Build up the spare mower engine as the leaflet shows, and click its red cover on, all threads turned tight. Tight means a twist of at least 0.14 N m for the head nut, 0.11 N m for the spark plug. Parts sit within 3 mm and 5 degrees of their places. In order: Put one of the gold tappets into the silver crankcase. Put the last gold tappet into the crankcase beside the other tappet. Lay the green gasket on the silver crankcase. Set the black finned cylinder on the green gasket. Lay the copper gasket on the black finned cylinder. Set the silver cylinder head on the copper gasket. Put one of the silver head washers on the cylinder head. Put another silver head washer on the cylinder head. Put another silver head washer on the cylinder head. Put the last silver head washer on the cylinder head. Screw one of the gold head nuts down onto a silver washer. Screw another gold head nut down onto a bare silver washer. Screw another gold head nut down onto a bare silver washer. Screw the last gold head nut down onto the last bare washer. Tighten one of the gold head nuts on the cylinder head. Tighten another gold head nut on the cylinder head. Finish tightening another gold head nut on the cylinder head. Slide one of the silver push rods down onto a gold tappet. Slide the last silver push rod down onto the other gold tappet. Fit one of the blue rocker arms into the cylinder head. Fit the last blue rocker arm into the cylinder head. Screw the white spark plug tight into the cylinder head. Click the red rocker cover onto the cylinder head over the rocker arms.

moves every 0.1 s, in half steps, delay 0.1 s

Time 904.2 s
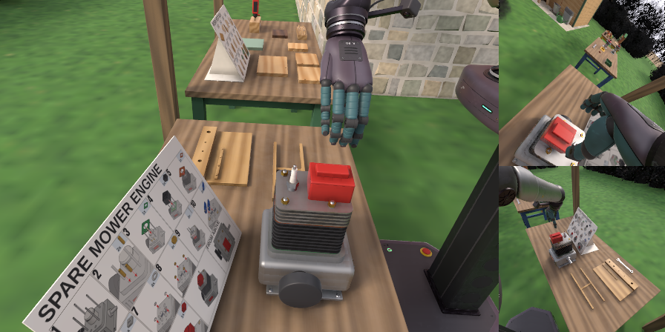C536 R542565378500600501496501400077t516501625i520592625m504593625r488593622l472594607e598481464

hold
hold
hold
hold
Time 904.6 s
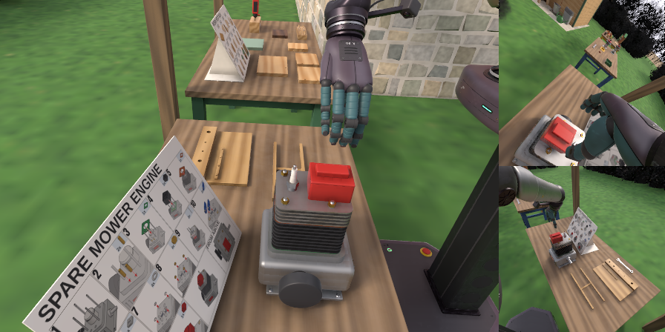C536 R542565378500600501496501400077t516501625i520592625m504593625r488593622l472594607e598481464

done
